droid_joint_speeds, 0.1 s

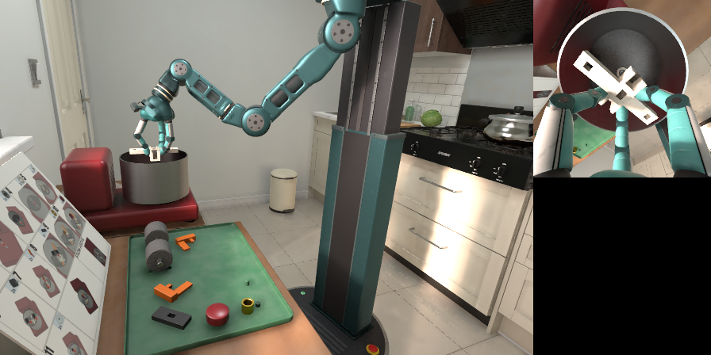R joints 37 36 92 23 -91 151, 523 -279 215, 3 -1 -100, -100 1 -3, 32, tips 0 -33 152, 26 15 151, -9 5 151. Torso joints 704. Base. Camera 824 664 445, -58 -75 -31, -80 60 4

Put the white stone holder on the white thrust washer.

[0.00, -0.01, -0.02, 0.00, 0.02, -0.01, 0.88, 0.000, 0.000, 0.000, 0.000, 0.000, 0.000, 0.000, 0.000, 0.000, 0.000, 0.000, 0.000, 0.00]
